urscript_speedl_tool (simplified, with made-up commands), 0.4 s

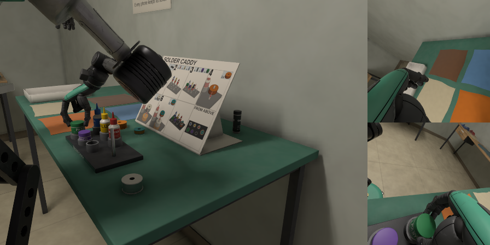R -355 269 837, 0 100 -3, -99 0 13, 38, tips 15 19 124, 24 73 125, 6 72 125, -10 43 56, -22 42 51. L -460 -45 1080, 0 100 0, -3 0 -100, 96, tips 15 12 123, 21 -106 124, 4 -106 125, -13 -107 122, -28 -104 102. Base. Camera 334, 0 30 95, 100 0 0

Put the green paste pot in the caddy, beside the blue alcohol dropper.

right: speedl(in_tool([0.000, 0.000, 0.022, 0.00, 0.00, 0.00]), a=5)
right: rq_move(193)
right: set_thumb([0.000, 0.000, 0.000])
right: set_index([0.000, 0.000, 0.000])
right: set_middle([0.000, 0.000, 0.000])
right: set_ring([0.000, 0.000, 0.000])
right: set_little([0.000, 0.000, 0.000])
left: speedl(in_tool([0.000, 0.000, 0.000, 0.00, 0.00, 0.00]), a=5)
left: rq_move(0)
left: set_thumb([0.000, 0.000, 0.000])
left: set_index([0.000, 0.000, 0.000])
left: set_middle([0.000, 0.000, 0.000])
left: set_ring([0.000, 0.000, 0.000])
left: set_little([0.000, 0.000, 0.000])
set_base([0.000, 0.000, 0.000])
